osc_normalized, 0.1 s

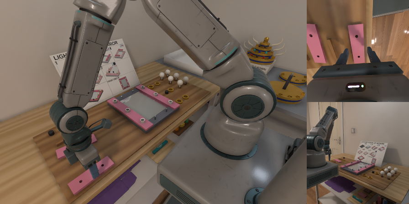R 370 312 51, 0 0 -100, -100 9 0, 58. Base. Camera 19 410 534, 52 -62 -59, -77 -64 0

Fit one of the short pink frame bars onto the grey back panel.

[0.000, 0.001, -0.032, 0.000, 0.000, 0.007, -0.06, 0.000, 0.000, 0.000]
